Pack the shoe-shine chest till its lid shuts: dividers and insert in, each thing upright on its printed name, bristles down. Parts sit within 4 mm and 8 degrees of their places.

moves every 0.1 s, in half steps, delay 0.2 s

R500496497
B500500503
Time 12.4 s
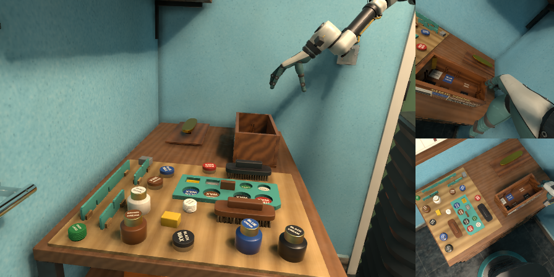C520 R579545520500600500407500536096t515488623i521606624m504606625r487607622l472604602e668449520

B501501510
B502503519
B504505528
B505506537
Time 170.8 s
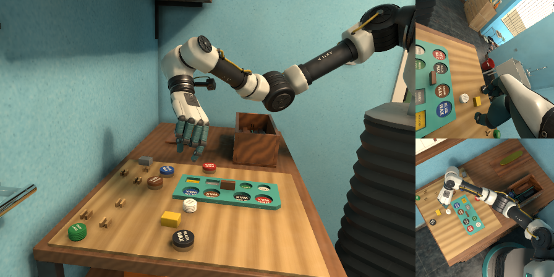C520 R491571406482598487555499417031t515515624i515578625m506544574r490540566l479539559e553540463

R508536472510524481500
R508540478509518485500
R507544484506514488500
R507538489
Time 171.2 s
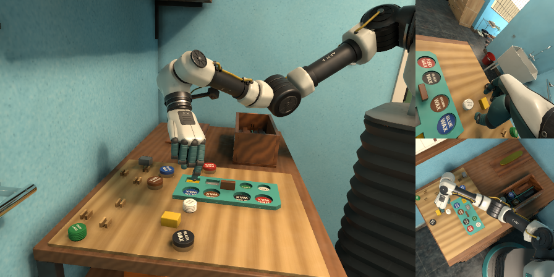C520 R492580401496600498540500408031t515515624i515578625m506544574r490540566l479539559e554541453

R505526496502502499500
R503514500
R503502500
hold
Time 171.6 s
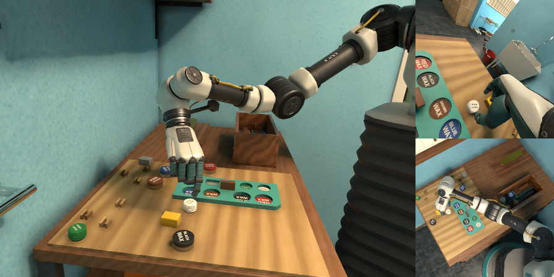C520 R493588399501600500536500407031t515515624i515578625m506544574r490540566l479539559e555541448

hold
R503508503
R503522503
R504534502
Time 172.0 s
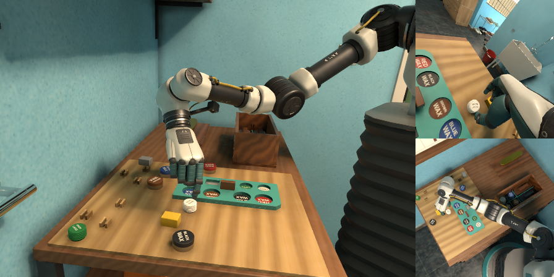C520 R493589399500600500536500407031t515515624i515578625m506544574r490540566l479539559e555541448

R504536502501502502500
R504530502
R504520502
R503508500
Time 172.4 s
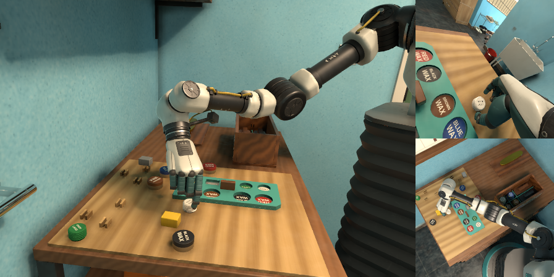C520 R493597400500600501535501406031t515515624i515578625m506544574r490540566l479539559e556542447

hold
hold
hold
Rt500506500i500495500
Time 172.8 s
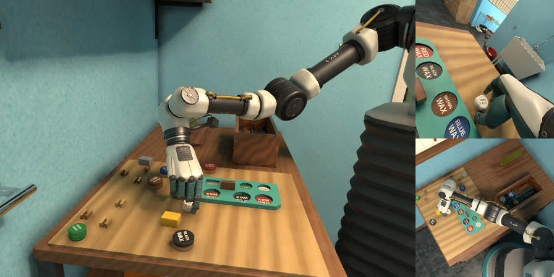C520 R493599400500600501535501406031t515515624i515578625m506544574r490540566l479539559e556542446

hold
Ri500495500
Rt500504500i500495500
Rt500503500
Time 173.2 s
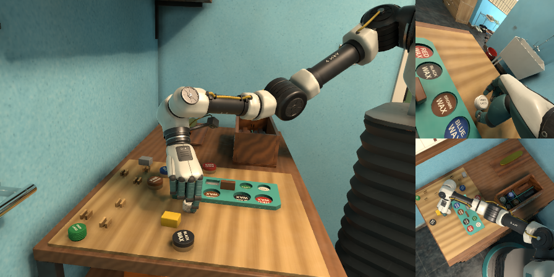C520 R493599400500600501535501406024t515520624i515574625m506544574r490540566l479539559e556542446

Rt500503500i500495500
Rt500504500i500495500
Ri500495500
Rt500502499i500497499
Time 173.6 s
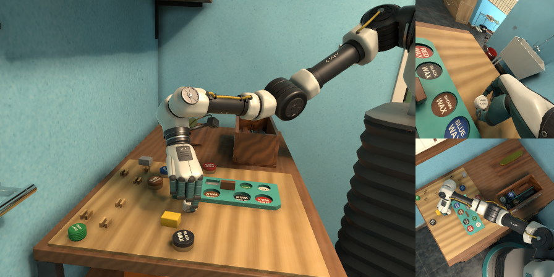C520 R493599400500600501535501406019t515523624i515570625m506544574r490540566l479539559e556542446

Rt500507498i501493498m500500498r500500498l500500498
Rt501511497i502489497m500500497r500500497l501500497
Rt501511498i502490498m500500497r500500497
R503484500t501511498m500500497r500500497l501501497
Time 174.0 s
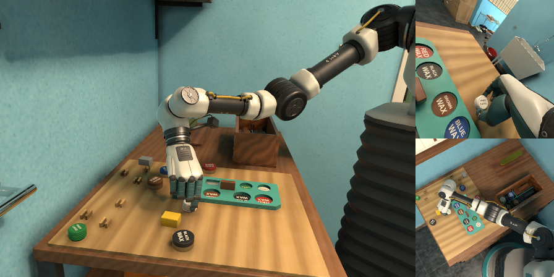C520 R493599400500600501535501406017t515524624i515568625m507544573r490540565l479539558e556542446

R504466499i501490498m500500497r500500497
R515448506500496500500m500500497r500500497l500500498
R531436516500492500500i501489497m500500497r500500497l500500498
R554446528500484500500
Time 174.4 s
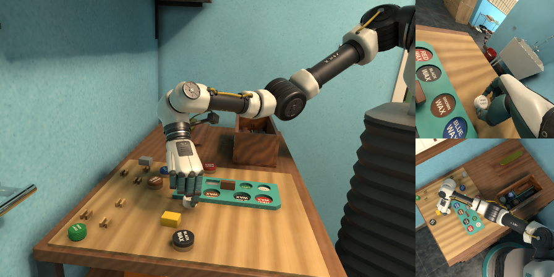C520 R493595399500600500536501407016t515525624i516568625m507544569r490540561l479540555e556542447

R580468538500478500500m500500497r500501498l500501498
R595486544500474497500
R598492547500472497500m500500497r499501498l500501498
R599494548500470497500
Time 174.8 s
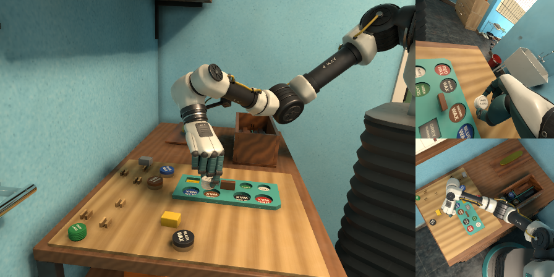C520 R506586406499600501547501412016t515524624i515568625m507544566r491540558l479540553e560548460

R598494547500470497500
R598494547500472497500m500501499r500502499l500501499
R596496545499472498500
R584510540499476498500
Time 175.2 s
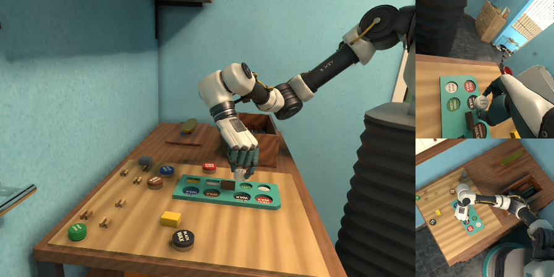C520 R527585416499600501565501424016t515524624i515568625m507544563r490541556l478541551e566550481

R564532531500482497500
R540542517500488497500
R518538506
R506524501
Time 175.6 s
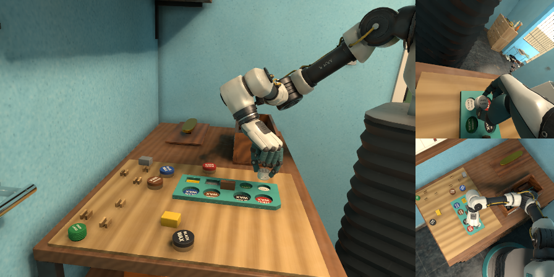C520 R543589424499600501577501436017t515524624i515568625m507545563r490543556l478542550e571546497

R502510499
hold
hold
hold
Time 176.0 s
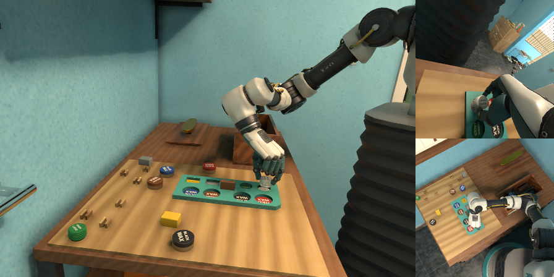C520 R544594425500600501578500437017t515524624i515568625m507545563r490543556l478542550e574549496

hold
hold
R499498498
hold
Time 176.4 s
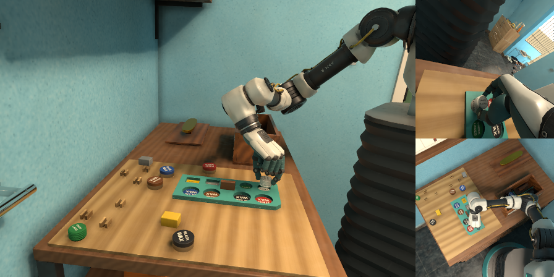C520 R544594425500600501577500437017t515524624i515568625m507545563r490543556l478542550e574550496

Rt502511498i501490498
hold
hold
R500502500
